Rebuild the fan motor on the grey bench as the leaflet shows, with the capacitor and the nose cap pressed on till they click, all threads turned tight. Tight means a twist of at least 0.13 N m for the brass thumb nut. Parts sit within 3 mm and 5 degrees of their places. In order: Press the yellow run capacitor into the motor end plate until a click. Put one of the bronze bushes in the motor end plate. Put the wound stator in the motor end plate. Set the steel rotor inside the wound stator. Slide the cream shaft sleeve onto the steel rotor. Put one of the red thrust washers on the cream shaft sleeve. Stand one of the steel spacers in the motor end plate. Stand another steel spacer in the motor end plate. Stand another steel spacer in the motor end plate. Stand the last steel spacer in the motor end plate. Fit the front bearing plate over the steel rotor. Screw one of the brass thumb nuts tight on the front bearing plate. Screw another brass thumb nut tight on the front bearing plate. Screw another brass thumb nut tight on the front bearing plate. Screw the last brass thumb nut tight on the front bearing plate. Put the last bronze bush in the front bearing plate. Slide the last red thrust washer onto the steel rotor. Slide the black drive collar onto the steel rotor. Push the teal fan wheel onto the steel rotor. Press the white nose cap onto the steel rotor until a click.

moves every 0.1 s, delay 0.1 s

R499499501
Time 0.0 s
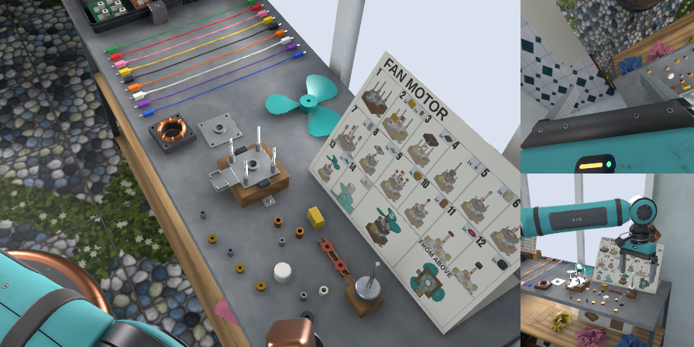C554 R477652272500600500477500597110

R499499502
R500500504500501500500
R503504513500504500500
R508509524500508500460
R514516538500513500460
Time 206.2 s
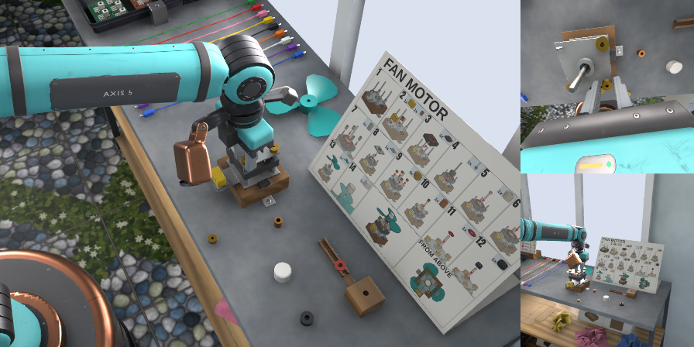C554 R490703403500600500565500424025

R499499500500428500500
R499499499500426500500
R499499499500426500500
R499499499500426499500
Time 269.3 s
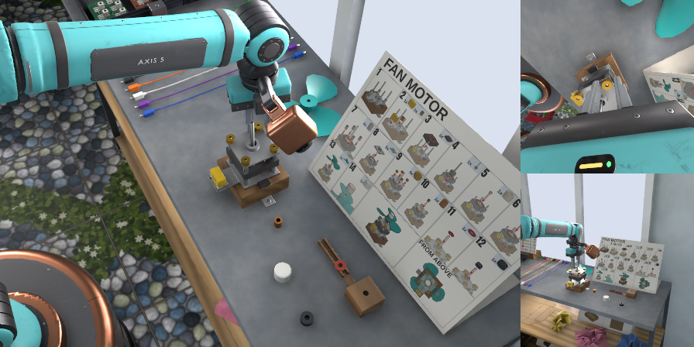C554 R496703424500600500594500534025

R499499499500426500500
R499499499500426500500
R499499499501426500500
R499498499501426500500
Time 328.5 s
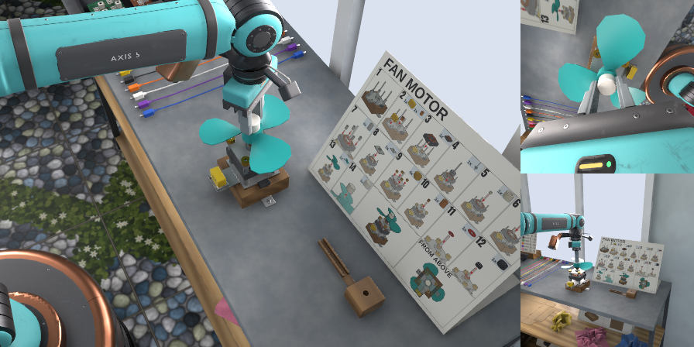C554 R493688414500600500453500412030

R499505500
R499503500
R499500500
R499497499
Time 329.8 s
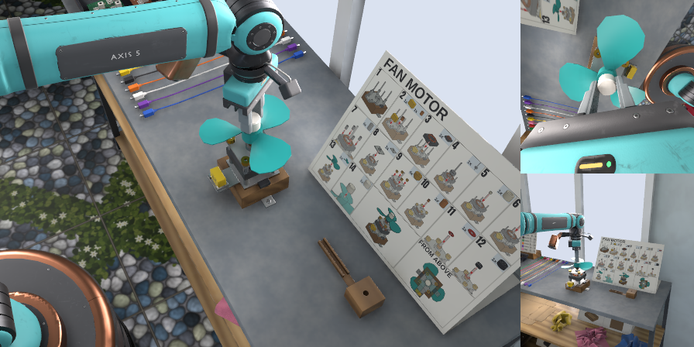C554 R493688414500600500453500412030

R499501499500500500509
hold
hold
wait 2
R499497499
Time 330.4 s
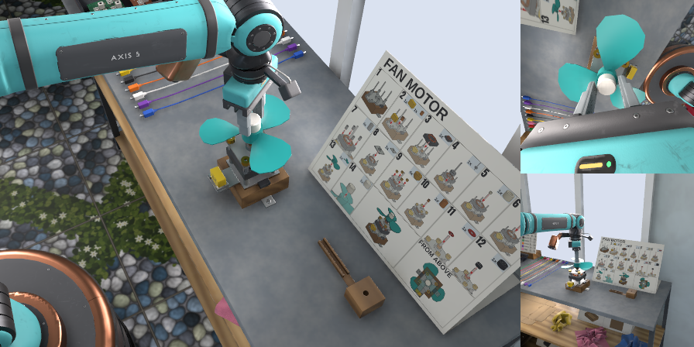C554 R493688414500600500453500412039

R499494499
R498484499
R495473498
R489461495
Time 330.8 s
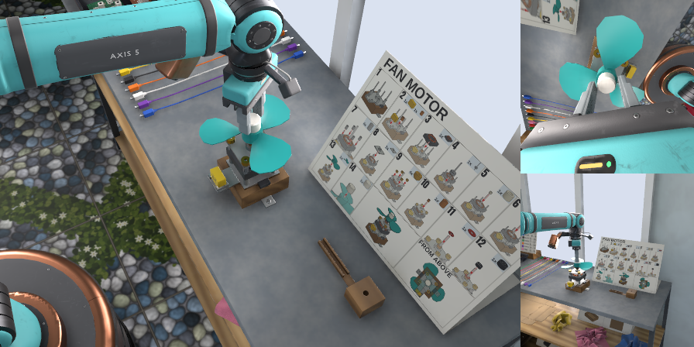C554 R493685414500600500453500412039

R481453492500500500540
R472451488
R466452485
R466460485
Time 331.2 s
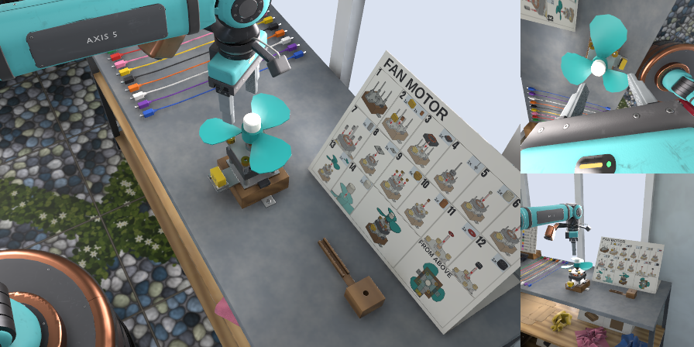C554 R487672411500600500453500412079

R470467486
R479478490
R487486494
hold
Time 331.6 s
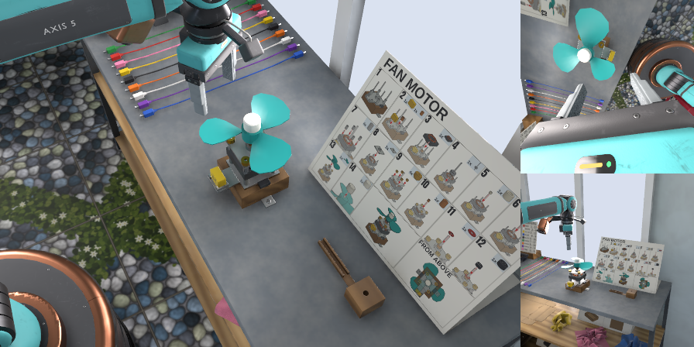C554 R478661407500600500453500412079

R497497499
hold
hold
hold
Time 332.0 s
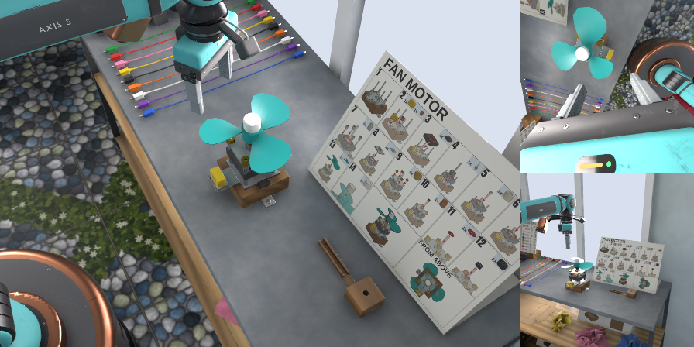C554 R477661407500600500453500412079

hold
hold
hold
hold
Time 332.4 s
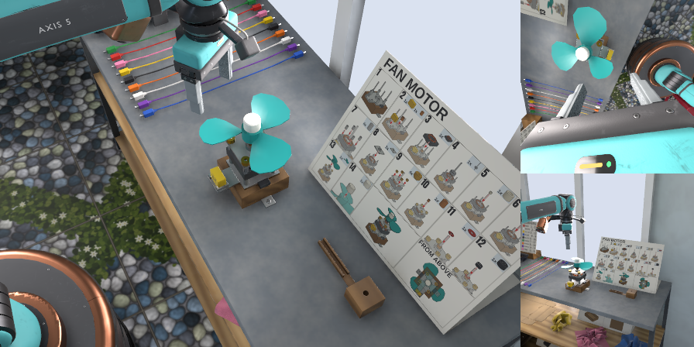C554 R477661407500600500453500412079

hold
hold
hold
hold
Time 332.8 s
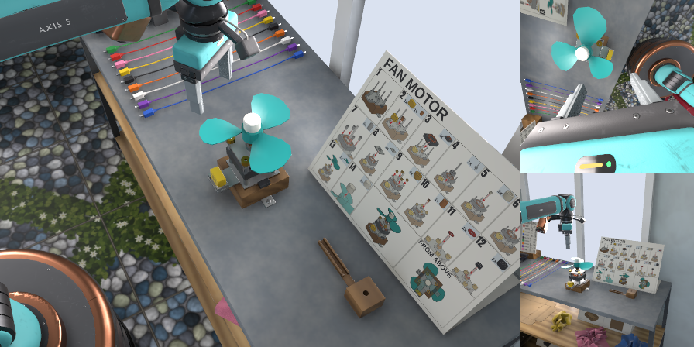C554 R477661407500600500453500412079

done
